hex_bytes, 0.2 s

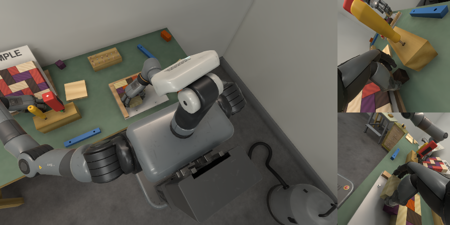R -95 823 419, -3 100 -2, -87 -3 -49, 68, tips 17 5 124, 27 89 125, 6 90 125, -14 43 56. L -581 853 365, -7 97 23, -90 4 -43, 44, tips 17 -16 124, 26 -77 125, 6 -77 125, -13 -40 66. Base. Camera 905, 9 91 40, 99 -10 0

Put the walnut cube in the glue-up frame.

7F57FF9348008008007267F67DF80380B8107FE80081380B80080080083C8058DB800800800A148008088007FF7FA800800807800800800800800800800
